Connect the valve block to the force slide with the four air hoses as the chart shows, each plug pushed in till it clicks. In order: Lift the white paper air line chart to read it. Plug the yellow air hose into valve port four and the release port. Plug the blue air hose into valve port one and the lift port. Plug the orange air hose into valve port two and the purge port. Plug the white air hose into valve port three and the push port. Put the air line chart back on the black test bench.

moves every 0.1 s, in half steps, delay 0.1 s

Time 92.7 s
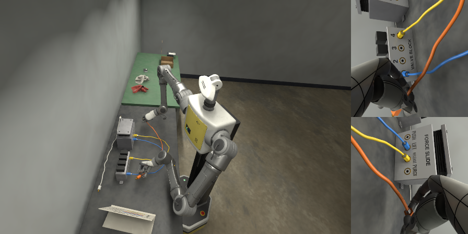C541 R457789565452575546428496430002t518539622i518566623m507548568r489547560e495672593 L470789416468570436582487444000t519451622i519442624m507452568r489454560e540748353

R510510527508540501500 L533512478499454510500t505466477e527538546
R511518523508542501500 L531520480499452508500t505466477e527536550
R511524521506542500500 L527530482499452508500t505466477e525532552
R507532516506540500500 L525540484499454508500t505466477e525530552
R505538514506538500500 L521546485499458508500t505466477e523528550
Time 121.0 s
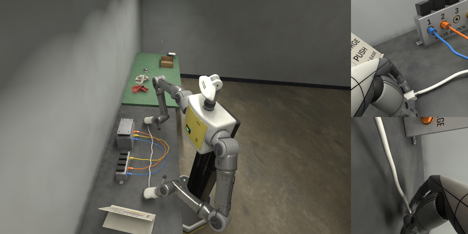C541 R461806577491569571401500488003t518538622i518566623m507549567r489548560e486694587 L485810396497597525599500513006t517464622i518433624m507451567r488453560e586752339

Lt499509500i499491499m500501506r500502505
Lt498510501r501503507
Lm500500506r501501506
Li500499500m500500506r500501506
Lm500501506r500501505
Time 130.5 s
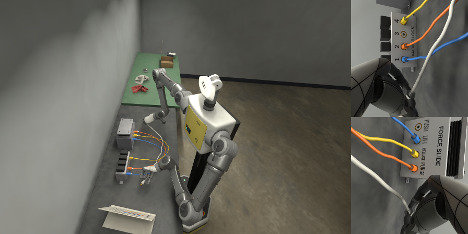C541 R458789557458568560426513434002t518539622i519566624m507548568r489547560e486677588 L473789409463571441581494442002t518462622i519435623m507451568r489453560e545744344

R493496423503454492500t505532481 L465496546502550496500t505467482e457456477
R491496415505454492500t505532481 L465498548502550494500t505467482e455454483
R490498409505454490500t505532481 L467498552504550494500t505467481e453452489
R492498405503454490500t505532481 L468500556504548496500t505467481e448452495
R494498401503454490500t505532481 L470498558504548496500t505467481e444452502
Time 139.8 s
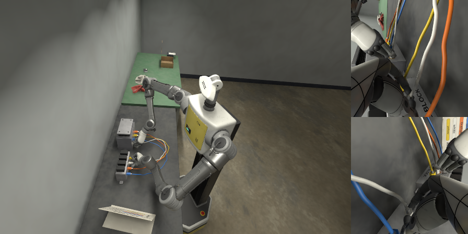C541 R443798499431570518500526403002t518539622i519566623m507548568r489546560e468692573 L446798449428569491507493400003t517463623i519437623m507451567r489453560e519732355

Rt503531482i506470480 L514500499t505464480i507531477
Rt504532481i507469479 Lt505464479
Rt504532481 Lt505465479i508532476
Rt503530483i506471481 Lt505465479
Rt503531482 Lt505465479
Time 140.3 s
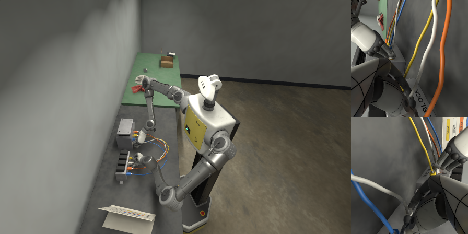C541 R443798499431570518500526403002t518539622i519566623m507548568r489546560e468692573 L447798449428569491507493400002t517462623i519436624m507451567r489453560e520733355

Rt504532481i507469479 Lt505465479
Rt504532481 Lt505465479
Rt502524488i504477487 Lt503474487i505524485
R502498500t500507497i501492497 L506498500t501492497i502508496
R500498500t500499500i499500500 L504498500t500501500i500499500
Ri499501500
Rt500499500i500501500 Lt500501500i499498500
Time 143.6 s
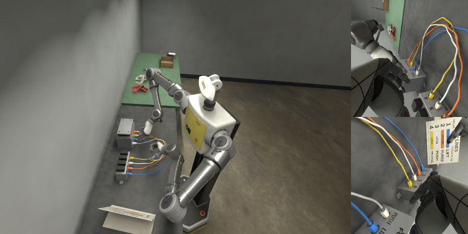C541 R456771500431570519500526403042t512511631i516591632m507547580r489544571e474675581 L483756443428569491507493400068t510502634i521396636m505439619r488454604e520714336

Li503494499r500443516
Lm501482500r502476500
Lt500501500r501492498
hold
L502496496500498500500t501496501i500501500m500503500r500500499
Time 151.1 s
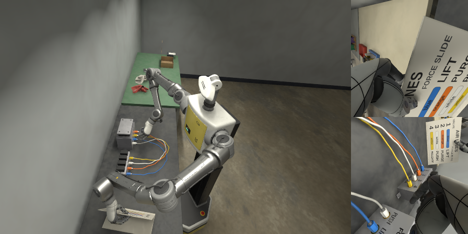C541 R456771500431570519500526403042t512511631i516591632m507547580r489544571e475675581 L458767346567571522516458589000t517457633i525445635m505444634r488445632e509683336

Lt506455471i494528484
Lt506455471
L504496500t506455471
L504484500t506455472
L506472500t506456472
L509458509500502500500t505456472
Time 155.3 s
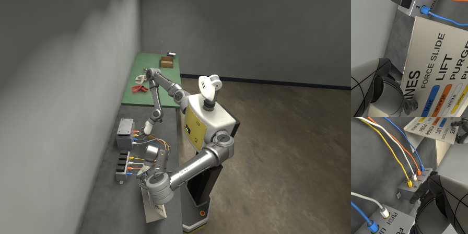C541 R456771500431570519500526403042t512511631i516591632m507547580r489544571e475675581 L485767389543571444589457514002t517460633i525442636m505443634r489445631e503680342

Lt498510501i500489499m501490501r500488500
Lt499507501i500492500r500489500
Lt500502501i500497501m501495501
Lr500497501
L502498498t500501500i500499500m500497500r500497501
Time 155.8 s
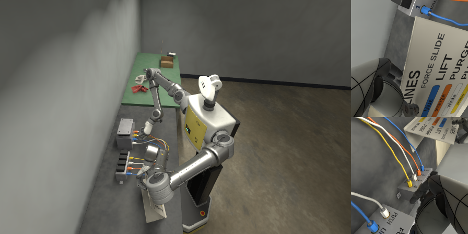C541 R456771500431570519500526403042t512511631i516591632m507547580r489544571e475675581 L485767389543571444589457514020t515468634i525431635m506432635r489432631e503680342

L496488498t499505500i500495500m500494500r500494500
L490472497t499508500i500492500m500491500r500492500
L484456497t498510500i500490500m500490500r500490500
L478442495t498511500i500489500m500490500r500489500e496452502
L472434494t498511500i500489500m500489500r500489500
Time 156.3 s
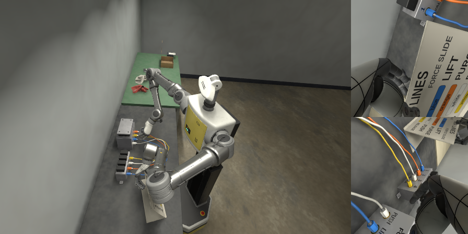C541 R456771500431570519500526403042t512511631i516591632m507547580r489544571e474675581 L481760388543571444589457514039t514477634i525422636m506421635r489421631e503673341

L470428494t498511500i500489500m500489500r500489500
L470426494r500493500
L470428494
L476442494
L484458495
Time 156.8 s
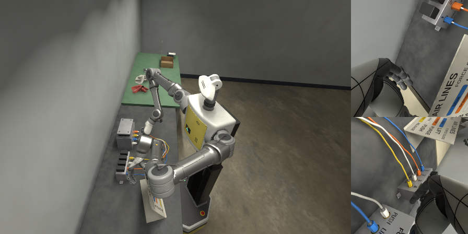C541 R456771500431570519500526403042t512511631i516591632m507547580r489544571e474675581 L473743387543571444589457514064t512489634i525409636m507409635r488409631e504662341

L492476497
hold
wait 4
L504500498
hold
hold
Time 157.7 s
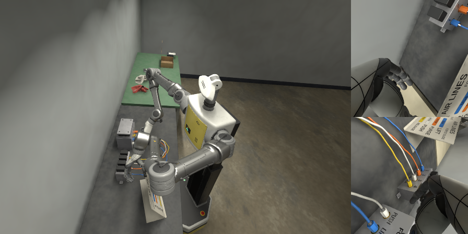C541 R456771500431570519500526403042t512511631i516591632m507547580r489544571e474675581 L471738387543571444589457514064t512489634i525409636m507409635r488408631e504658341

hold
R509496517500502500500
R516494537500506500500
R522492560500510500500
R527490578500512500500 L506498500
R528488594500514500500
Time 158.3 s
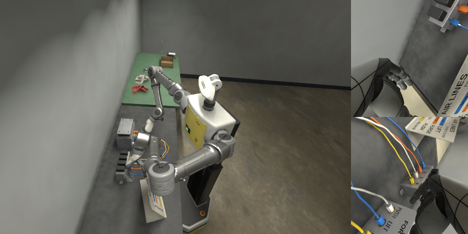C541 R458770507432570521496526403042t512511631i516591632m507547580r489544571e479670584 L471738387543571444589457514064t512489634i525409636m507409635r488408631e505658341

R526486602502516500500
R523486604502518500500
R521488604500518500500
R519488605500518500500
R515486607502516500500
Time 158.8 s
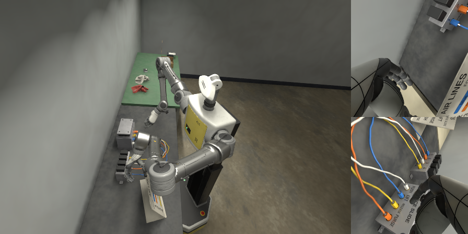C541 R464767535436570531482526405042t512511631i516591632m507547580r489544571e494651589 L471738387543571444589457514064t512489634i525409636m507409635r488408631e505658341

R513486605502516500500e540446497
R510486597500516500500
R507490575500514500500
R505492550502508500500
R502496524502504500500
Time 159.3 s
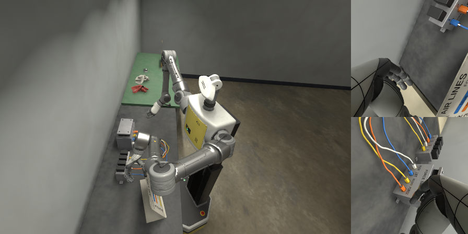C541 R467764561441570540469525408042t512511631i516591632m507547580r489544571e503638588 L471738387543571444589457514064t512489634i525409636m507409635r488408631e505658341

hold
hold
hold
hold
hold
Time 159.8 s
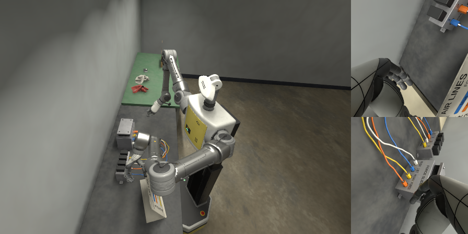C541 R467763565441570541467526409042t512511631i516591632m507547580r489544571e504637588 L471738387543571444589457514064t512489634i525409636m507409635r488408631e505658341

hold
hold
hold
hold
hold
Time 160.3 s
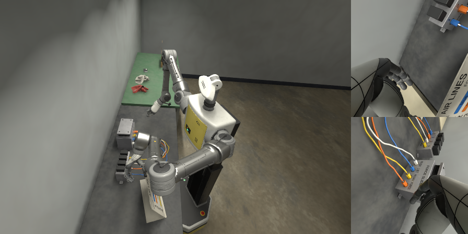C541 R467763565441570541467526409042t512511631i516591632m507547580r489544571e504637588 L471738387543571444589457514064t512489634i525409636m507409635r488408631e505658341

hold
hold
hold
hold
hold
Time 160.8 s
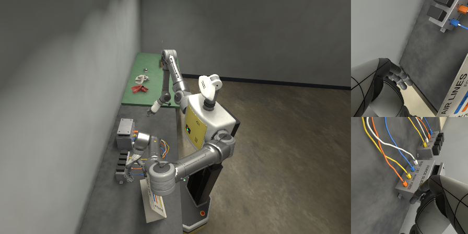C541 R467763565441570541467526409042t512511631i516591632m507547580r489544571e504637588 L471738387543571444589457514064t512489634i525409636m507409635r488408631e505658341

done
